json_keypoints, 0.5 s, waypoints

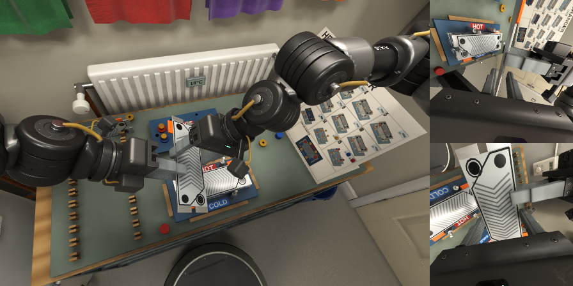R 449 18 224, 12 61 -78, 14 77 62, 75. L 416 57 240, -15 -77 -62, -11 -60 79, 22. Base. Camera 267 73 638, 42 -25 -87, -32 -94 12
{"right": {"points": [435.1, -55.9, 317.8, 442.2, -19.1, 194.3, 455.6, 54.2, 253.6]}, "left": {"points": [433.3, 149.7, 313.9, 413.2, 44.1, 256.6, 418.0, 69.6, 223.4]}, "base": [0.0, 0.0, 0.000]}

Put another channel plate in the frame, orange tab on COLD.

{"right": {"points": [437.5, -74.0, 296.4, 444.9, -44.5, 172.6, 432.7, 27.1, 219.0]}, "left": {"points": [481.9, 190.2, 332.2, 450.2, 95.0, 263.0, 463.2, 121.8, 233.1]}, "base": [0.1, 0.0, 0.000]}
